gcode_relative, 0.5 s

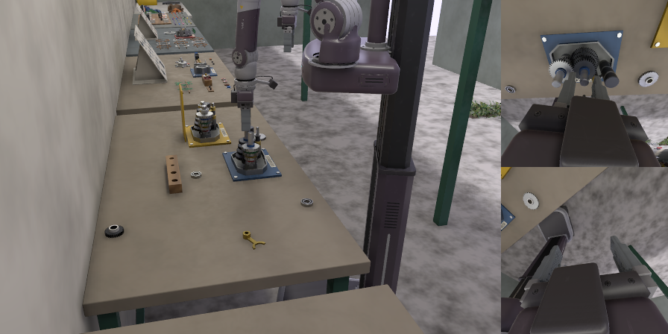R 240 -434 311, 0 0 -100, 0 -100 0, 94. L 328 30 143, 0 0 -100, 15 -99 0, 33. Base. Camera 61 1400 648, 17 -89 -43, -98 -18 -1

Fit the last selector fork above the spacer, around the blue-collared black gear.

T1 G91 G1 X-0.3 Y-0.2 Z0.0
T2 G91 G1 X-13.2 Y71.7 Z27.3 A0.1 B0.2 C7.2 S33.3
